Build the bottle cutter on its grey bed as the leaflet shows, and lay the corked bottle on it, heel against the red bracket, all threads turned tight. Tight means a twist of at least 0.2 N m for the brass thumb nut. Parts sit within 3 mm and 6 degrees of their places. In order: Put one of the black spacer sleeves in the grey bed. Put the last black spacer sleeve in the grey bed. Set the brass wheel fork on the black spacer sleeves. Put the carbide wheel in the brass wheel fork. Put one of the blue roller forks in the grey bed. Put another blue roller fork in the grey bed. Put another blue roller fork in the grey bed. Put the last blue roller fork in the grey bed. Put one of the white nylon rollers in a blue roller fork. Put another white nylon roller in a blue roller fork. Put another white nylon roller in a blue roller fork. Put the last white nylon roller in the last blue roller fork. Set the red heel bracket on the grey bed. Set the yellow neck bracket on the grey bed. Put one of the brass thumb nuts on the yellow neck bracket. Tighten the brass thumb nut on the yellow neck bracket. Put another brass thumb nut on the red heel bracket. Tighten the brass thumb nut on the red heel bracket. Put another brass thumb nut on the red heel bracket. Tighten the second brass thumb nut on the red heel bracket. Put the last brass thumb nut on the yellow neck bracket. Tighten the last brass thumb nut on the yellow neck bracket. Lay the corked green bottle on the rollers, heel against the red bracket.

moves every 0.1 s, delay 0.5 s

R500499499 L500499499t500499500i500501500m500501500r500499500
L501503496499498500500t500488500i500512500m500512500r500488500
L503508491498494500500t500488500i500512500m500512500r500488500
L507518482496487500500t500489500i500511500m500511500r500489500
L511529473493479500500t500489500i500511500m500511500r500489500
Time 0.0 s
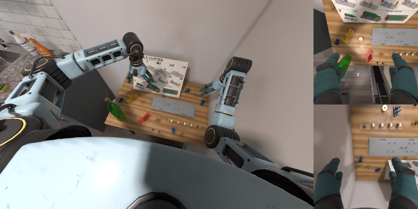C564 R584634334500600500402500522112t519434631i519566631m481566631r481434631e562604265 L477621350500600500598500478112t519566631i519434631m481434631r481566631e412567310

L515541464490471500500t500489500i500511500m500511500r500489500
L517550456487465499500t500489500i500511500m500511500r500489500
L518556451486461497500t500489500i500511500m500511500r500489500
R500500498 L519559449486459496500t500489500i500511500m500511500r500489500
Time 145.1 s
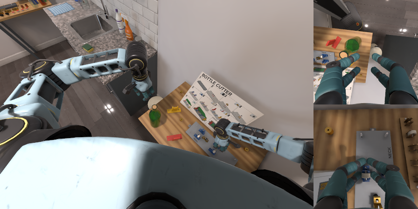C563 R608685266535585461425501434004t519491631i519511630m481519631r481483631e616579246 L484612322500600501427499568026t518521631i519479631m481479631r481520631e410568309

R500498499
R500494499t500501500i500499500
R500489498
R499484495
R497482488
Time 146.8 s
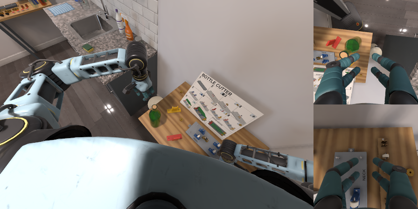C563 R603680234535585462425501434030t519477631i519523631m481523631r481477631e623572231 L484612322500600501427499568026t518521631i519479631m481479631r481520631e410568309

hold
R499501498
hold
R499500499
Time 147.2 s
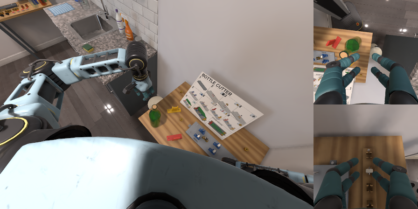C563 R600683217535585462425501434030t519477631i519523631m481523631r481477631e622573226 L485612322500600501427499568026t518521631i519479631m481479631r481520631e410568309

hold
hold
hold
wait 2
R499503499t500498500i500502500m500502500r500498500
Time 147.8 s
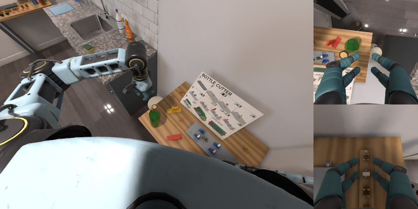C563 R600684215535585461425501434030t519477631i519523631m481523631r481477631e622574225 L485612322500600501427499568026t518521631i519479631m481479631r481520631e410568309

R499507499499500500500
R499514499e495511510
R499518499
R499517499
R499513500
R499508499
hold
R499501499
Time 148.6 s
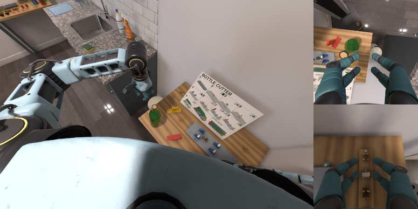C563 R600687215534585461425500434034t519475631i519525631m481525631r481475631e621576227 L485612322500600501427499568026t518521631i519479631m481479631r481520631e410568309

hold
hold
Rt500506500i500494500m500495500r500505500
hold
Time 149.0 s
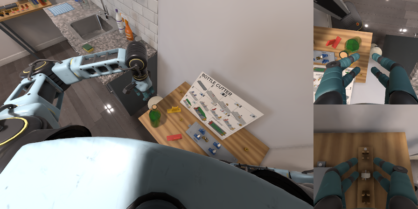C563 R600692215535585460425500434034t519475631i519525631m481525631r481475631e619580229 L485612322500600501427499568026t518521631i519479631m481479631r481520631e410568309

Rt500506500i500494500m500495500r500505500
Rt500506500i500494500m500495500r500505500
Rt500506500i500494500m500495500r500505500
Rt500506500i500494500m500495500r500505500
Rt500506500i500494500m500498500r500500499
Rt500506500i500494500m500501500r500500499
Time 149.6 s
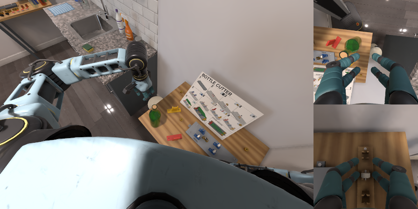C563 R599692215535585460425500434026t519479631i519521631m481522631r481478631e619580229 L485612322500600501427499568026t518521631i519479631m481479631r481520631e410568309

Rt500506500i500494500
Rt500506500i500494500
Rt500503499m500499499
Rt500503498i500495497m500493498r500506498
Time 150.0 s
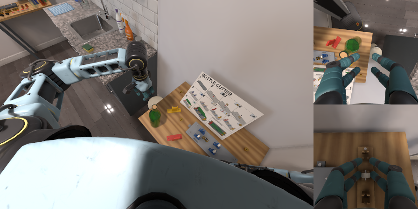C563 R600692215535585460425500434012t519486631i519515631m481518631r481482632e619580229 L485612322500600501427499568026t518521631i519479631m481479631r481520631e410568309

R499498499
R499494499r500505499
R500490499i500497498m500495499r500504499
R500486499t500502499
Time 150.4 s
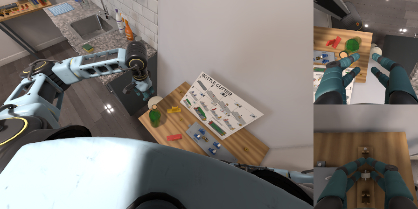C563 R600692215535585460425500434000t519493632i519508632m481519631r481481631e619580229 L485612322500600501427499568026t518521631i519479631m481479631r481520631e410568309

R499485500
R499486502
R498486508
R497484517
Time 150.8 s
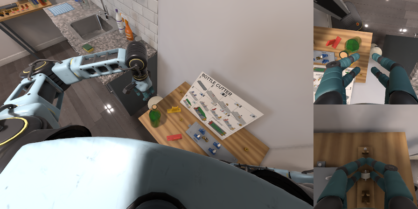C563 R599691215535585460425500434000t519494631i519507630m481517631r481482631e619579229 L485612322500600501427499568026t518521631i519479631m481479631r481520631e410568309

R493482532
R491480547
R488481560
R487484570
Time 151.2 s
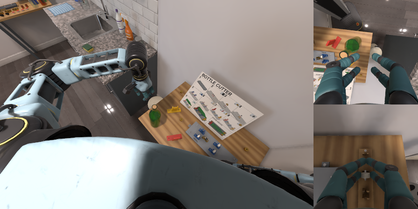C563 R599687215534585461425500434000t519494630i519507630m481517631r481482631e621576227 L485612322500600501427499568026t518521631i519479631m481479631r481520631e410568309

R485488576
R485493579e486513543
R484496579
R485498579
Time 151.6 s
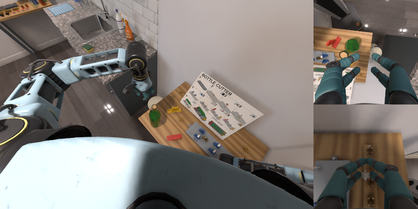C563 R598681224534585461425500434000t519494630i519507630m481517631r481482631e622574229 L485612322500600501427499568026t518521631i519479631m481479631r481520631e410568309

R484499578
R485500576
R486502568
R489504556
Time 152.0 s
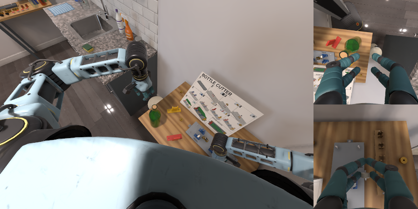C563 R594677247534585460425500434000t519494630i519507630m481517631r481482631e620577238 L485612322500600501427499568026t518521631i519479631m481479631r481520631e410568309

R492505540
R495506524
R497505512
hold
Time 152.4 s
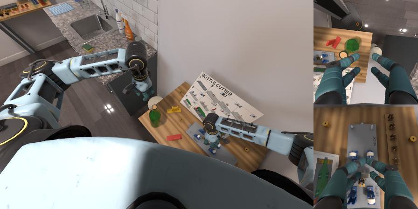C563 R590677273535585460425500434000t519494630i519507630m481517631r481482631e612582253 L484612322500600501427499568026t518521631i519479631m481479631r481520631e410568309

R500502500
hold
hold
hold
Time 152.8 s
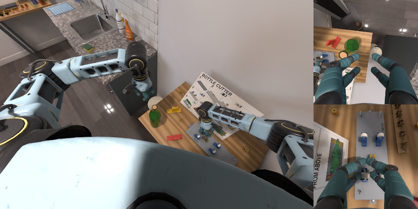C564 R587679288534585460425499434000t519494630i519507630m481517631r481482631e604585262 L485612322500600501427499568026t518521631i519479631m481479631r481520631e410568309

hold
hold
hold
hold
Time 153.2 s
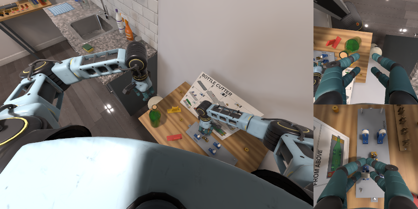C563 R586680290535585460425500434000t519494630i519507630m481517631r481482631e603586263 L484612322500600501427499568026t518521631i519479631m481479631r481520631e410568309

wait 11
R500500498501500501500
hold
hold
R500501499
R499502499
R499504499
R499505499
hold
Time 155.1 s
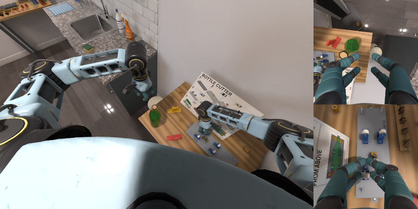C563 R587680290534586461425500434000t519494630i519507630m481517631r481482631e603585262 L484612322500600501427499568026t518521631i519479631m481479631r481520631e410568309

hold
R500500499
hold
hold
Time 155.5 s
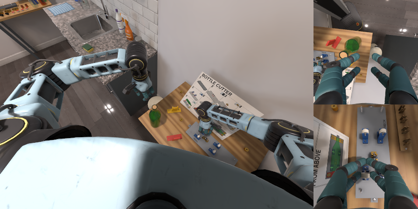C563 R586681290534586461425500434000t519494630i519507630m481517631r481482631e603586262 L484612322500600501427499568026t518521631i519479631m481479631r481520631e410568309

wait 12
R500502499
R500504499
R500507499
R499507499
R500506499
R500505499
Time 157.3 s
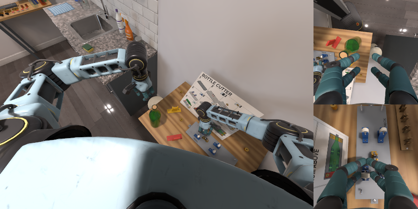C563 R587682289534586461425500434000t519494630i519507630m481517631r481482631e602586262 L484612322500600501427499568026t518521631i519479631m481479631r481520631e410568309

Rt500501499
hold
R499500499t500502499
hold
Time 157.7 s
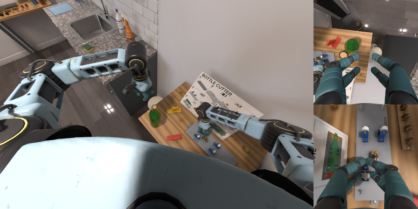C563 R587684290534586461425500434000t519494630i519507630m481517631r481482631e601587263 L484612322500600501427499568026t518521631i519479631m481479631r481520631e410568309

hold
hold
hold
hold
hold
